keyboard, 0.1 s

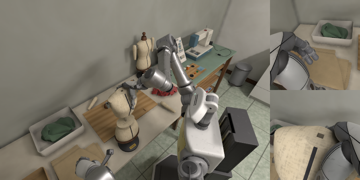R -76 602 559, -34 91 -23, -63 -3 78, 104, tips 8 -12 132, 25 117 130, 7 117 134, -11 114 130. L -204 706 272, 10 91 41, 97 0 -23, 61, tips 12 -13 134, 25 -89 135, 7 -89 136, -11 -44 71. Base. Camera 1063, -2 69 73, 100 3 0

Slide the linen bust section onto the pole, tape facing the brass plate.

R> f18 x5
